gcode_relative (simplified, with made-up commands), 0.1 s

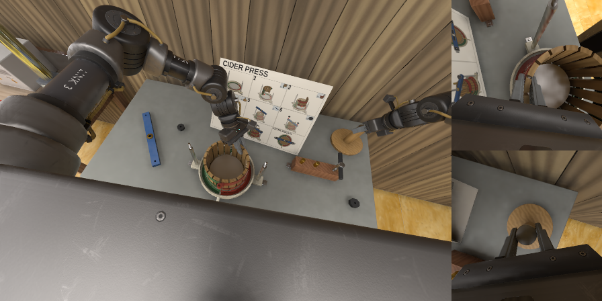R 626 -493 868, 32 15 -93, 41 -91 0, 35. L 437 0 883, -29 -39 -88, -80 60 0, 12. Base. Camera 112 10 1498, 45 8 -89, 17 -99 0

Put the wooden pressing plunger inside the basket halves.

T1 G91 G1 X0.0 Y-0.2 Z2.8 A0.0 B0.0 C0.0 S25.3
T2 G91 G1 X0.0 Y0.0 Z0.0 A0.1 B-0.2 C0.0 S0.0
